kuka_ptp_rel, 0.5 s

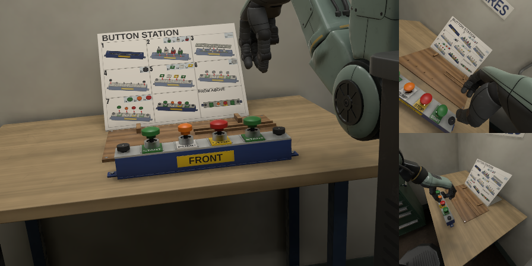R joints -6 -2 142 -4 -103 5, 487 42 202, 0 0 -100, 100 -2 0, 42, tips 19 26 148, 31 87 150, 8 87 150, -13 48 80. Torso joints 746. Base. Camera -371 326 331, 94 -16 -29, -19 -98 -7

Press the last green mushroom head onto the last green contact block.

PTP_REL {A1 7.09, A2 2.06, A3 -0.38, A4 11.73, A5 -2.18, A6 -12.36}
GRIP(41.4)
